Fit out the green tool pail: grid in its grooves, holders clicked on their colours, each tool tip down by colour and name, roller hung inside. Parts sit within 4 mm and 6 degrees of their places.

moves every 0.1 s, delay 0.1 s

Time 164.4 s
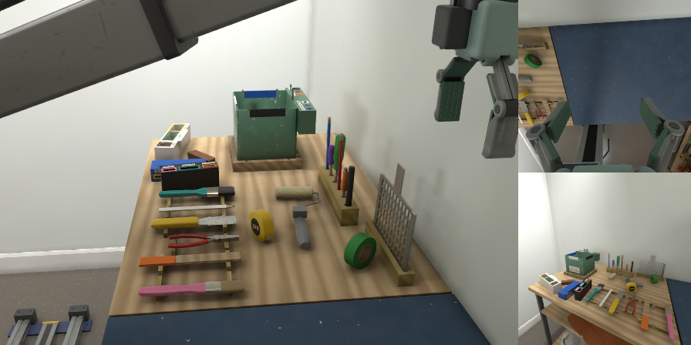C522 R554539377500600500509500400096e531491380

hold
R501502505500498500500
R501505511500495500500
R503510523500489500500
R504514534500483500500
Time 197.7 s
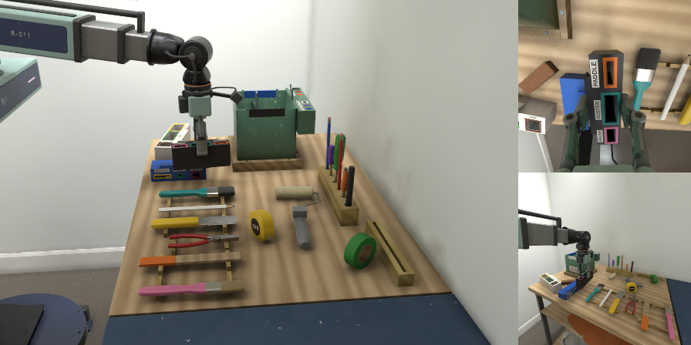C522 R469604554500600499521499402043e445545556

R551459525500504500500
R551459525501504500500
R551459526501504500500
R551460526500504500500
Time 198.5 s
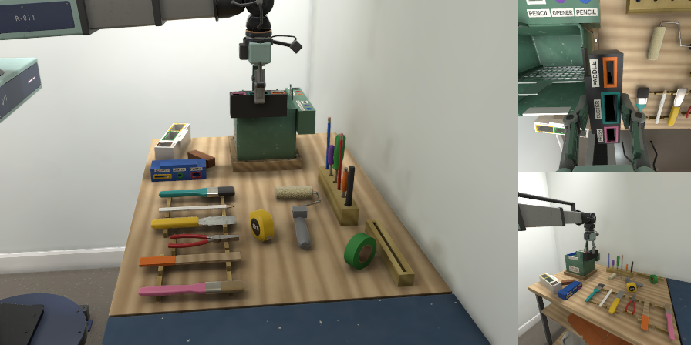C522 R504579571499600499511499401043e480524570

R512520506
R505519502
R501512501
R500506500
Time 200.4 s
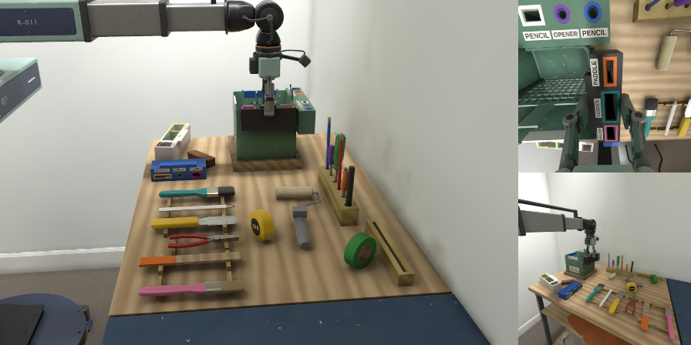C522 R507591574500600499509499400043e482534573

R500506500
R500507500
R500508500
R500511500
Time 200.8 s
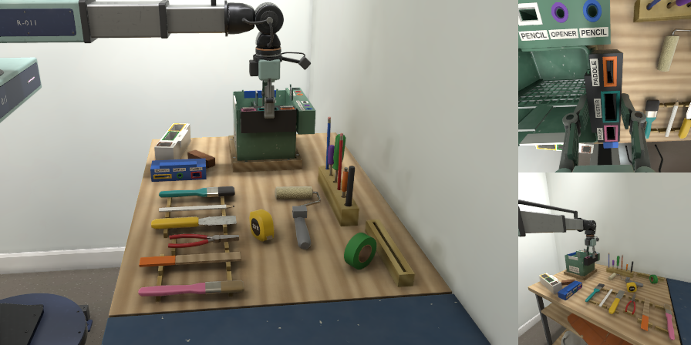C522 R507591574500600500509500400043e482535573

R500512500
R500512500
R500512500500500500500
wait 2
R500506500
R500500500
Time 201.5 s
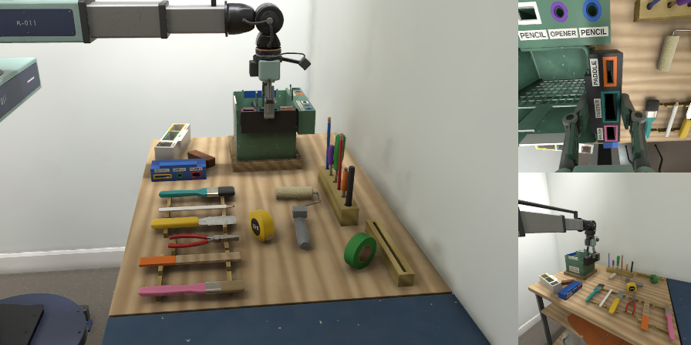C522 R507592574500600500509500400043e482535573

R500499500
R500499500500500500511
hold
hold
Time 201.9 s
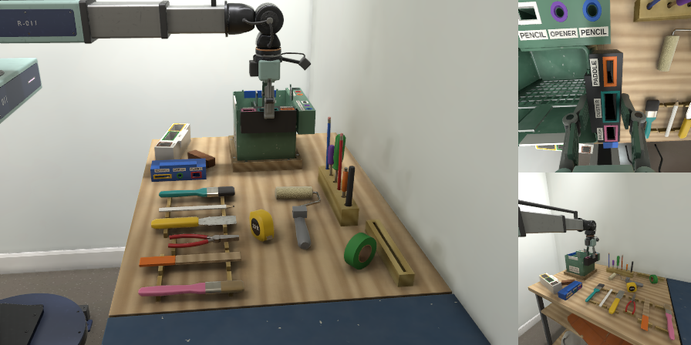C522 R507592574500600499509499400043e482535573

hold
R500499500
R500492500
R499484500
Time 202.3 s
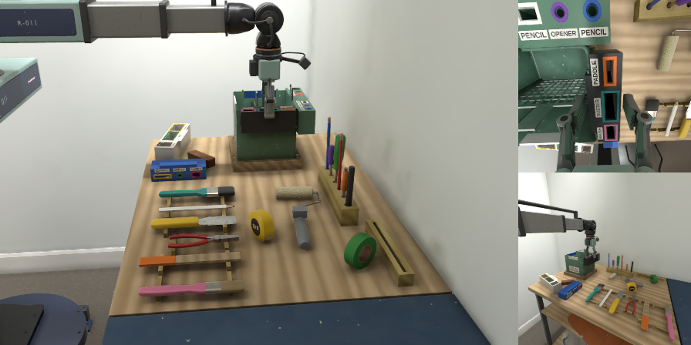C522 R507591574500600499509499400055e482534573

R493476499500500502500
R484472498500500504500
R465480495499500509500
R447492492499499513500
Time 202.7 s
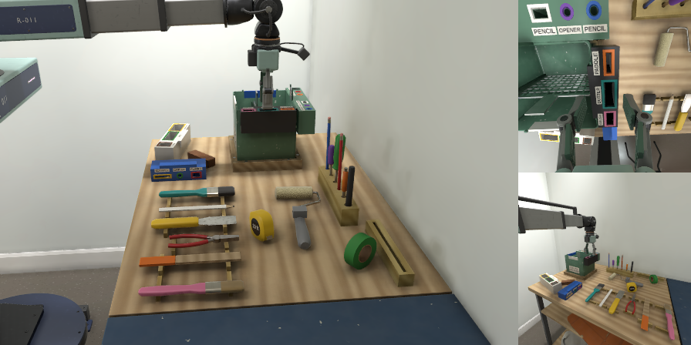C522 R504583573497600499509500400055e479526572

R434507490499499516500
R431519490499499517500
R436534491498500516500
R444547491498500514517
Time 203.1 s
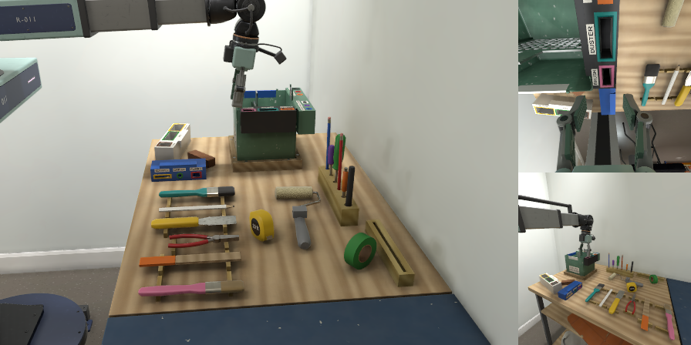C522 R481586570479598498510500401055e467532570

R450554492499500513500
R454555493499499512500
R460550494499499510500
R467543495499500508500
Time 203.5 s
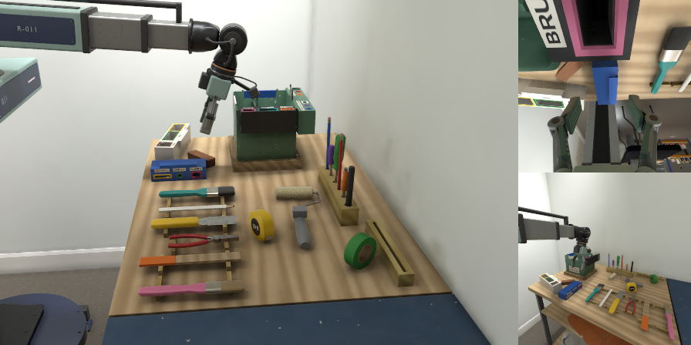C522 R463604567464593496511500401072e458551569

R477532497
R485523498500500503500
R493513499
hold
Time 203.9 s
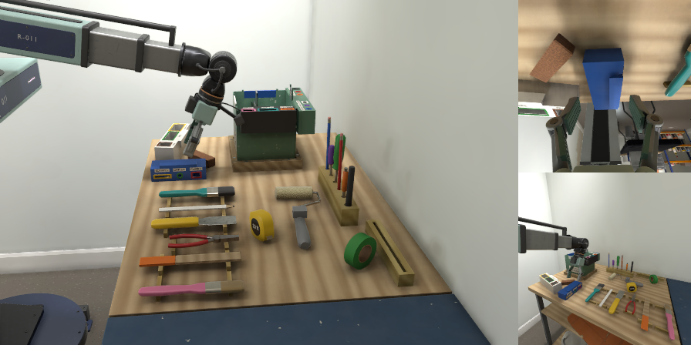C522 R455615566458591496511500401072e454559568

hold
hold
R496506500
R493514500
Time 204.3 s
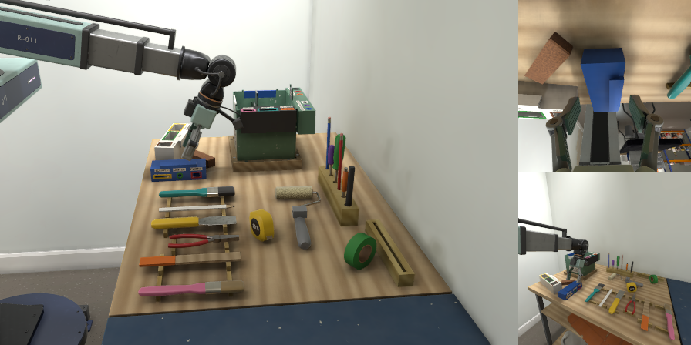C522 R454617566458591496511500401072e454561568

R489522499
R487527498500500499500
R487526498
R490520499
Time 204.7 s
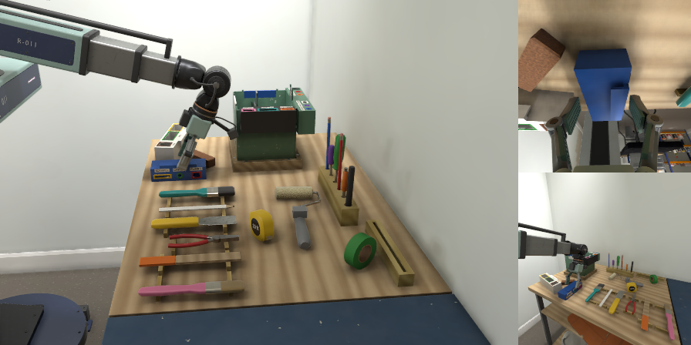C522 R450626565458591496511500401072e449568567

R494512500
R498505500500500500460
R500501500500500500460
R500500500500500500460
